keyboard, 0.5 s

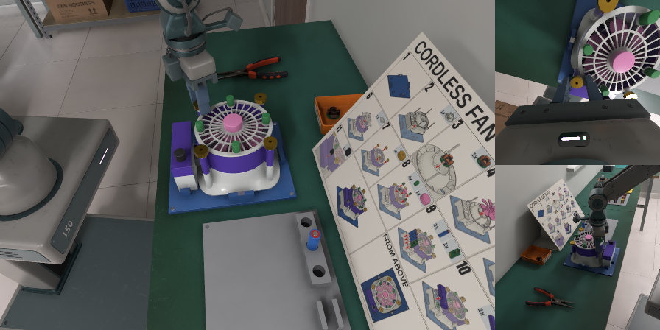R -114 418 494, 0 100 0, 50 -1 -86, 32. Camera 542, -4 78 62, 100 5 0

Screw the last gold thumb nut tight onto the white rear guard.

> a1 s1 q64
